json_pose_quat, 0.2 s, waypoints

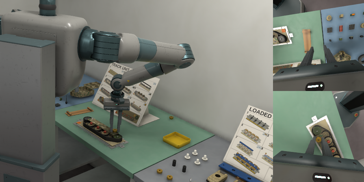R 383 -194 856, 0 1 -100, -43 90 0, 25. L 646 173 927, 0 0 -100, 48 88 0, 44. Base. Camera -1113 -695 1658, 91 24 -35, 29 -95 8
{"right": {"position": [0.383, -0.194, 0.856], "rotation": [0.002, -0.218, 0.976, 0.003], "gripper": 0.025}, "left": {"position": [0.646, 0.173, 0.927], "rotation": [0.002, 0.248, 0.969, -0.001], "gripper": 0.044}, "base": [0.000, 0.000, 0.000]}

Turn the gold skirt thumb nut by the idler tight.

{"right": {"position": [0.382, -0.195, 0.856], "rotation": [-0.002, -0.115, 0.993, 0.002], "gripper": 0.000}, "base": [0.000, 0.000, 0.001]}
